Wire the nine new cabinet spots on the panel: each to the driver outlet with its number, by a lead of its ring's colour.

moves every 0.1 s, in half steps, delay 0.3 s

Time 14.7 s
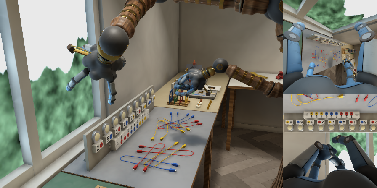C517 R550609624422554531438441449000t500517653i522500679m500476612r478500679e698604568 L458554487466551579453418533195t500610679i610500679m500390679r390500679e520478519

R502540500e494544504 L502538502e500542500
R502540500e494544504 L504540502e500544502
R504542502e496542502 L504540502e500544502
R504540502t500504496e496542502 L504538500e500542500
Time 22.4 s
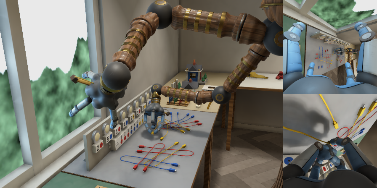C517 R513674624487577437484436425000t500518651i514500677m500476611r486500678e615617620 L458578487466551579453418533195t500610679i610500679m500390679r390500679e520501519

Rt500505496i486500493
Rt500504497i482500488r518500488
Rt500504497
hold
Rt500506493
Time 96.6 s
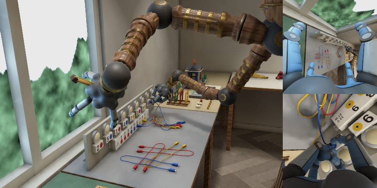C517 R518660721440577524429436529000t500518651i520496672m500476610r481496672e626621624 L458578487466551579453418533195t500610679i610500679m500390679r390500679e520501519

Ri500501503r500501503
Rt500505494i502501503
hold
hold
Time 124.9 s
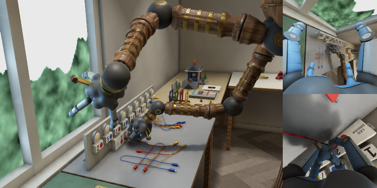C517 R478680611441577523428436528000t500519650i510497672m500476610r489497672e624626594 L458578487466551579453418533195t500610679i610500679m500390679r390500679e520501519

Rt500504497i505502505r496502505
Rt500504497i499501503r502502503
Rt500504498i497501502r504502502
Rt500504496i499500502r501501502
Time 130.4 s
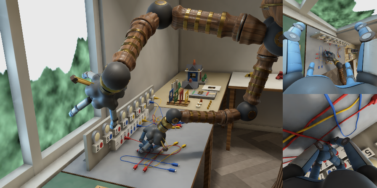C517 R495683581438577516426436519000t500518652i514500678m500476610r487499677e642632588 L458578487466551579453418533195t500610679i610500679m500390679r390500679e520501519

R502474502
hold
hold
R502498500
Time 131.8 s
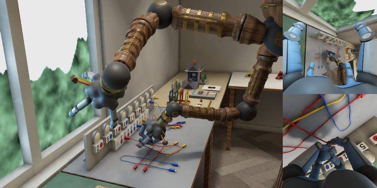C517 R495674581438577516426436519000t500518653i514500678m500476610r487500677e641632588 L458578487466551579453418533195t500610679i610500679m500390679r390500679e520501519

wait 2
R496482492500502500500
R485464477
R464454451500504500500
R444454428500508500500
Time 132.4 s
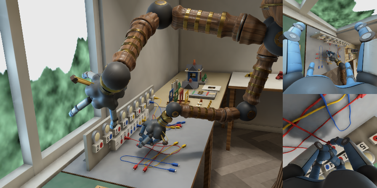C517 R495674581438577516426436519000t500518650i514500678m500476610r487499677e641632588 L458578487466551579453418533195t500610679i610500679m500390679r390500679e520501519

R435452420502510500500
R435452418500508500500e405456459
R439450418500508500500e409452455
R441454420500508500500
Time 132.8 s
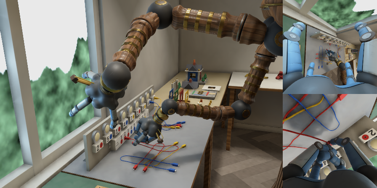C517 R487666571438577518427436522000t500518650i514500678m500476610r487499677e630628586 L458578487466551579453418533195t500610679i610500679m500390679r390500679e520501519

R436478442498506500500
R435504468498504502500
R450516492
R468512507
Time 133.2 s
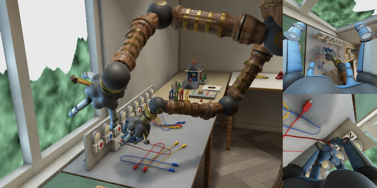C517 R474657554440576523428436526000t500518650i514500678m500476610r487499677e610618576 L458579487466551579453418533195t500610679i610500679m500390679r390500679e520501519

R486506512
R496502508
R500500504
hold
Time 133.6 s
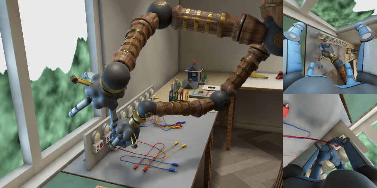C517 R460658548440576525429435529000t500518650i514500678m500476610r487499677e599610572 L458579487466551579453418533195t500610679i610500679m500390679r390500679e520501519

R502498502
hold
hold
hold
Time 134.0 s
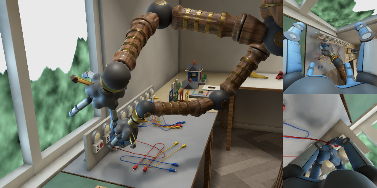C517 R459658549440576524429435528000t500518651i514500678m500476610r487499677e598609572 L458578487466551579453418533195t500610679i610500679m500390679r390500679e520501519

R494494506500494500500
R484492511500488500500
R480494513500490500500
R478498511
R482498509
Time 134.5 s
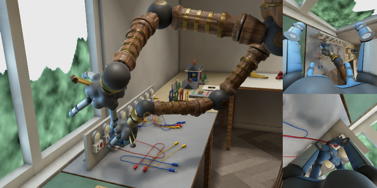C517 R457658550439576522428435526000t500518650i514500678m500476610r487499677e598609573 L458578487466551579453418533195t500610679i610500679m500390679r390500679e520501519

R486498508
R488496508
R490496506
R490498508
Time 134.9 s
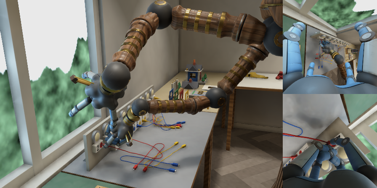C517 R453658552439576521427435524000t500518650i514500678m500476610r487499677e594607574 L458578487466551579453418533195t500610679i610500679m500390679r390500679e520501519

R490500508
hold
hold
hold
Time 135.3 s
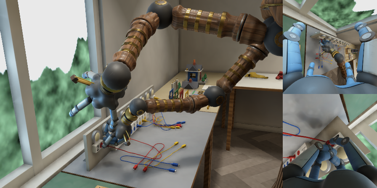C517 R450658553439576520427436524000t500518650i514497678m500476610r488496676e592604574 L458578487466551579453418533195t500610679i610500679m500390679r390500679e520501519

R496498506i499501498r500501498
Ri509500501r491500501
Rt500504496i509501500r491501500
Rt500504497i509501500r491501500
Rt500504497i505501501r491502501
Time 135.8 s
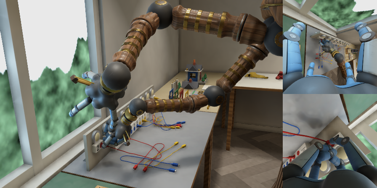C517 R450658553439577520427436524000t500518650i515496677m500476610r488495676e592604574 L458578487466551579453418533195t500610679i610500679m500390679r390500679e520501519

Rt500504497i500502501r496503502
Rt500504498r500503503
Rt500504496
Rt500505493
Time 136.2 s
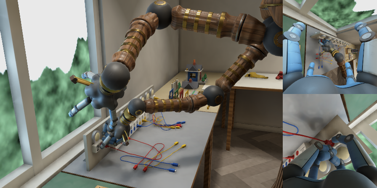C517 R449658553439576520427435524000t500518652i524498678m500476610r478497675e591604574 L458579487466551579453418533195t500610679i610500679m500390679r390500679e520501519

Ri499501500
Rt500505494
hold
R504498500
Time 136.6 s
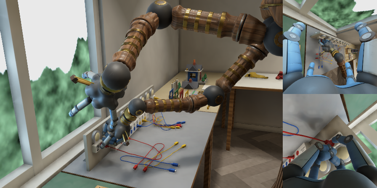C517 R449658553439576520428435524000t500518651i523499678m500476610r477499678e591604574 L458578487466551579453418533195t500610679i610500679m500390679r390500679e520501519

R512504498500504500500t500504496
R522508495500506500500
R526510495500506500500t500504497
R524510497500508500500t500504497
R516506499t500504498
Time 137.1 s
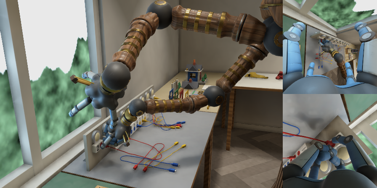C517 R450659553439576522428436525000t500519651i522500678m500476610r477499678e592604574 L458578487466551579453418533195t500610679i610500679m500390679r390500679e520501519

hold
R502498500
Rt500505493
Ri491500499r509501499
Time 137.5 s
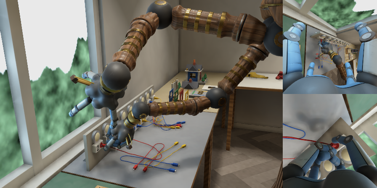C517 R454661552440576524429436528000t500518653i522500678m500476610r477499678e595606573 L458578487466551579453418533195t500610679i610500679m500390679r390500679e520501519

Rt500505493i483500491r517501491
Ri482500490r518500490
Ri482500489r518500489
Rt500504496i483501487r517500488
hold
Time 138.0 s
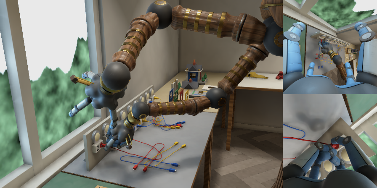C517 R454661552440576524429436528000t500519651i515500677m500476610r485500676e594606573 L458578487466551579453418533195t500610679i610500679m500390679r390500679e520501519

Rt500504497
Rt500504497r516499488
Rt500504498
Rr516499489
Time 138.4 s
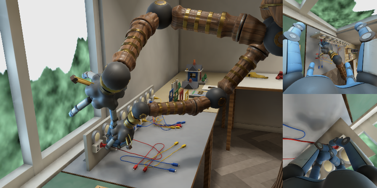C517 R454661552440576524429436528000t500518651i510499673m500476610r490500673e594606573 L458578487466551579453418533195t500610679i610500679m500390679r390500679e520501519

hold
hold
R494494502
R484490501
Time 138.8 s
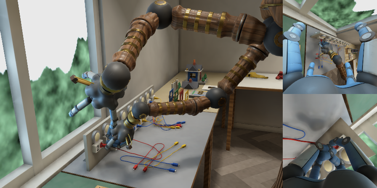C517 R454661552440576524429436528000t500517654i511499673m500477610r490500673e594606573 L458578487466551579453418533195t500610679i610500679m500390679r390500679e520501519

R478490505498500500500
R474492511t500505493
R471492515t500505494r516507489
R471492517t500504495r516508489
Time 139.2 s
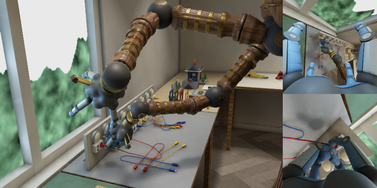C517 R452660551440577524429436528000t500518653i510495672m500477610r490495673e593605572 L458578487466551579453418533195t500610679i610500679m500390679r390500679e520501519

R474496513r516509490
R471498515t500504497
R473500515
R475502517
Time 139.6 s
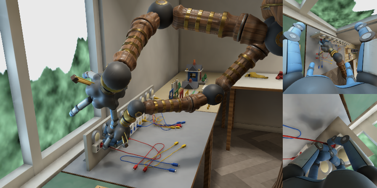C517 R450660552441578523428437529000t500518652i510490671m500476610r489488671e590601572 L459578487466551579453418533195t500610679i610500679m500390679r390500679e520501519

R475502517
R475500517
R475496515
R478496513
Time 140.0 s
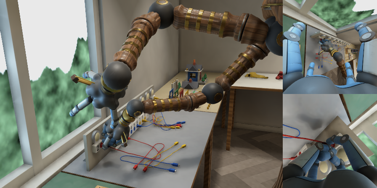C517 R449659552441578523428437528000t500518653i509487670m500477610r489485670e588600572 L459578487466551579453418533195t500610679i610500679m500390679r390500679e520502519

R488498510
R500500504
R508502500
R512500498
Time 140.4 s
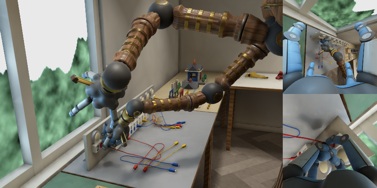C517 R449660553442578523427438528000t500518653i509485669m500476610r489484670e588600572 L458578487466551579453418533195t500610679i610500679m500390679r390500679e520502519

R508498500
Rt500504496i483505488r517505489
Ri482503488r517503489
Rt500505493
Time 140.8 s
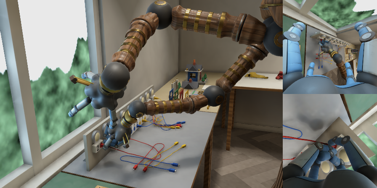C517 R451661552441577523428437529000t500518653i510495671m500476610r490494672e591603572 L458579487467551579453418533195t500610679i610500679m500390679r390500679e520501519

Ri505501500r495501499
Rt500505493i509501500r491501500
hold
Ri509501500r491501500
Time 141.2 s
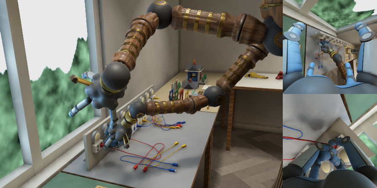C517 R451661552441577523428436529000t500518653i510496672m500476610r490495672e592604572 L458578487466551579453418533195t500610679i610500679m500390679r390500679e520501519

Rt500504496i511501505r490502504
Ri505502505r496502505
Rt500504497i498502503r502503503
Rt500504497i496502502r504502502
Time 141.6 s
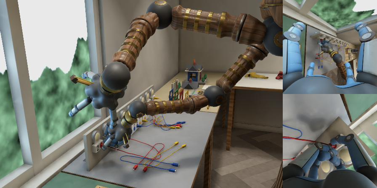C517 R451660552440577523429436529000t500519650i520497671m500476610r480496671e592604572 L458578487466551579453418533195t500610679i610500679m500390679r390500679e520501519

Rt500504498i498501503r501502503
Ri501501503
hold
Rt500505493
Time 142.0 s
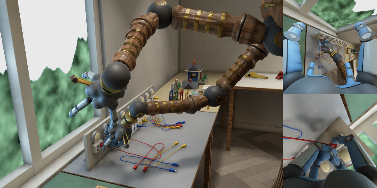C517 R451660552440577523429436529000t500518652i521499676m500476610r478499676e592604572 L458578487466551579453418533195t500610679i610500679m500390679r390500679e520501519

hold
R506494500t500505493
R516478497
R530464491500498500500
R551458484500488500500t500504496
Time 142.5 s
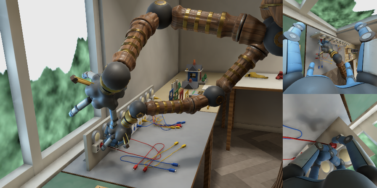C517 R451660552440577523429436529000t500518651i523500679m500476610r477500679e592604572 L458578487466551579453418533195t500610679i610500679m500390679r390500679e520501519

R567464480502478500500
R560490488502462500500t500504497
R546516500500448500500t500504497
R538528503500444500500t500504498
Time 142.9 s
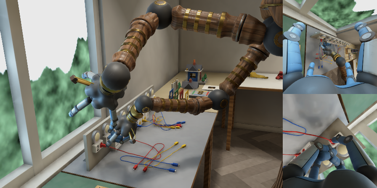C517 R457654550440577521427436526000t500519651i523500679m500476610r477500679e598609574 L458579487467551579453418533195t500610679i610500679m500390679r390500679e520501519

R536528501500442500500
R536526501498442500500
R536526501498442500500t500505493
R536528501500440500500t500505492
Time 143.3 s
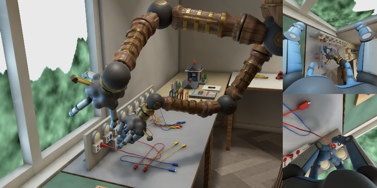C517 R469656547436577496423436494000t500518653i523500679m500476610r477500679e611620582 L458578487467551579453418533195t500610679i610500679m500390679r390500679e520501519

R534528501500440500500t500505493
R534528501498442500500
R534526501498442500500
R534526501498442500500t500504496
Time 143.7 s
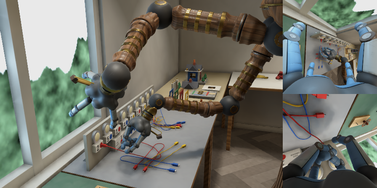C517 R477662546444577469434436461000t500519650i523500679m500476610r477500679e618623589 L458578487466551579453418533195t500610679i610500679m500390679r390500679e520501519

R532526501498444498500t500504497
R524520499500454498500
R518512501500468500500t500504497
R512508500500484500500t500504497
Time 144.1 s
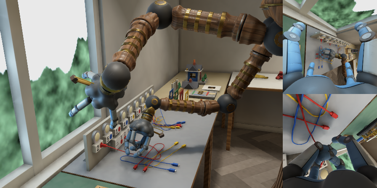C517 R484668545460577450453436439000t500519651i523500679m500476610r477500679e616622595 L458578487466551579453418533195t500610679i610500679m500390679r390500679e520501519

R506506502t500504498
Rt500504496
R502500502t500505493
hold
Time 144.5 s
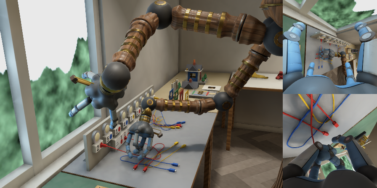C517 R488672544474577441470436429000t500518653i523500679m500476610r477500679e611620597 L458579487466551579453418533195t500610679i610500679m500390679r390500679e520501519

Rt500505493
hold
R502498500
R502500500t500504496
R502510500t500504497
R504524500498500500500
R504538498t500504497
